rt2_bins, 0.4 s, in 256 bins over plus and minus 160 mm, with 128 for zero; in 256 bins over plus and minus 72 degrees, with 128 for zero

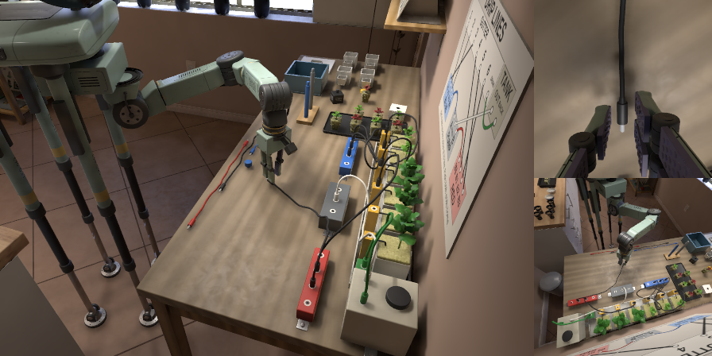R 675 -248 52, -2 3 -100, -83 -55 0, 21. Base. Camera 610 -1104 724, 4 78 -63, 100 -6 -1

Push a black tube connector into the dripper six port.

0 129 127 117 128 128 128 217 128 128 128
